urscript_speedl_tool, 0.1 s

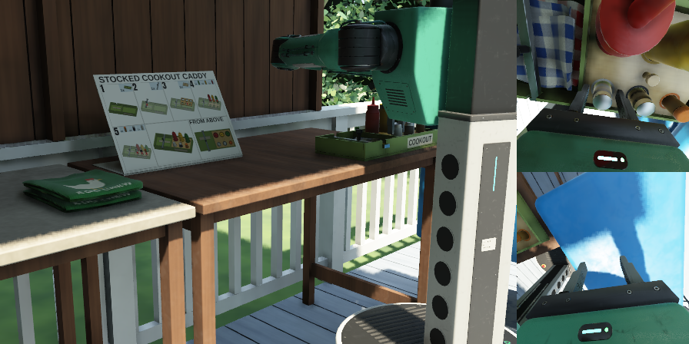R 837 113 2109, 1 100 0, 84 -1 54, 63. L 462 273 1920, 0 100 0, 71 0 70, 51. Base. Camera 1142, 0 21 98, 100 0 0

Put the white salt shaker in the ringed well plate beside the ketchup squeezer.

speedl(in_tool([0.000, 0.000, 0.000, 0.00, 0.00, 0.00]), a=5) # right
rq_move(108) # right
speedl(in_tool([0.003, -0.002, -0.199, 0.00, 0.00, 0.00]), a=5) # left
rq_move(137) # left
set_base([0.000, 0.000, 0.00])
